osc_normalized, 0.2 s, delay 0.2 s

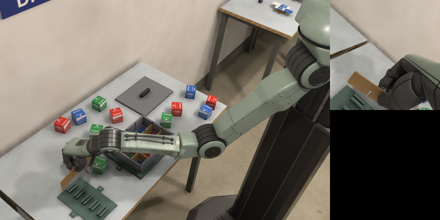R 682 -405 120, 3 -8 -100, 40 -91 9, 0, tips 20 46 148, 31 63 149, 8 64 149, -13 50 70. Base. Camera 987 362 1189, -50 -53 -69, -78 62 9

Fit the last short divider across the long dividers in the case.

[-0.203, -0.019, 0.004, -0.021, 0.010, 0.216, 1.00, 0.000, 0.000, 0.000, 0.000, 0.000, 0.000, 0.000, 0.000, 0.000, 0.000, 0.000, 0.000, 0.000, 0.000, 0.000]
